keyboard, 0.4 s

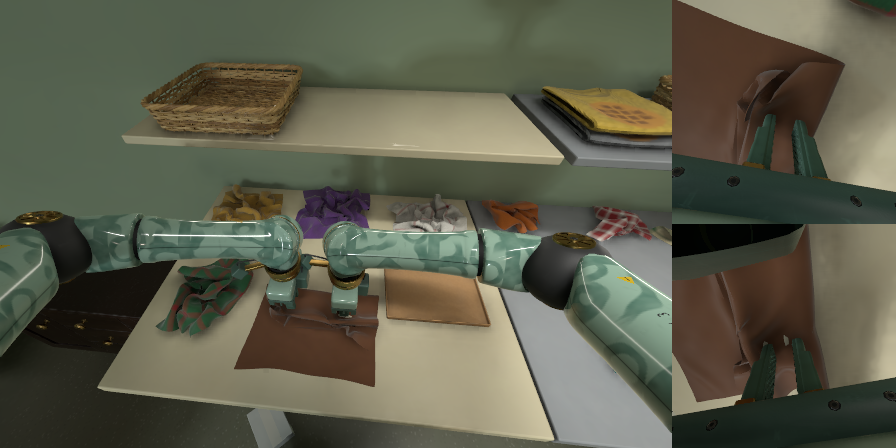R 20 553 281, 0 100 0, 9 0 100, 20. L -101 553 298, 0 100 1, 10 -1 100, 20. Base. Head 6 46. Camera 1406, 0 72 70, 100 0 0

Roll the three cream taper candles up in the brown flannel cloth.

R> a1 s13 L> a1 s14
